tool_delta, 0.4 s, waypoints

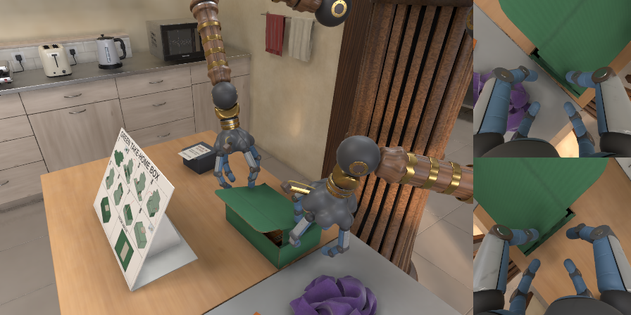R 9 575 846, 18 96 -23, -59 29 75, 82, tips 0 -50 178, 52 0 179, 0 51 179, -51 0 179. L 191 576 598, -16 96 24, -54 -29 79, 84, tips 0 51 178, 52 0 179, 0 -52 179, -52 0 179. Base. Camera 1487, -1 50 87, 100 1 0

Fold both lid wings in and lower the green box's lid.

R509520445506509470478t500509500i489500499m500491499r511500499 L474498460500524539525t500514500i512500500m500489500r489500500 B500500500
